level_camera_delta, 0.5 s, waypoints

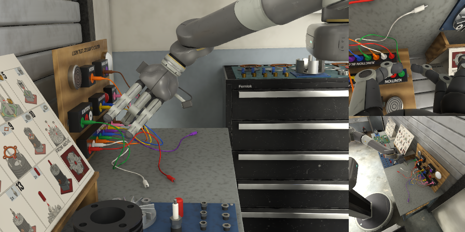R -131 259 974, -66 75 -7, -6 -15 -99, 17, tips 0 -21 158, 30 124 157, 0 19 160, -30 123 158. Base. Camera 411, -1 24 97, 100 3 0

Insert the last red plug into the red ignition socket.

R509504497503500500501t500500500i500500500m500500500r500502498
